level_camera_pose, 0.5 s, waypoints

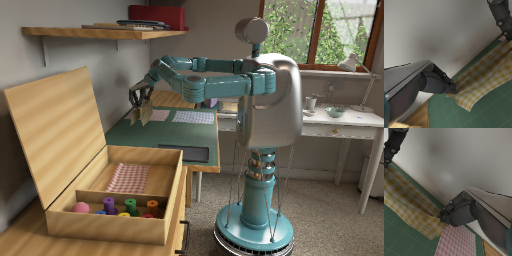R -239 366 1569, -6 100 0, -100 -6 8, 0, tips 15 38 125, 24 50 125, 5 49 125. L -254 366 1380, -5 100 0, 100 5 -8, 0, tips 16 -41 126, 24 -46 124, 8 -50 126. Base. Camera 532, 1 32 95, 100 -4 0
R440591642494600500400494508000t500500500i500500500m500500500 L437591595495600500600505492000t500500500i500500500m500500500 B500500500

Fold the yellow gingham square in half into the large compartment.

R457582642485599501401485507000t502520493i497490496m501494497 L453582595485599501599515493000t501478491i497507497m498510495
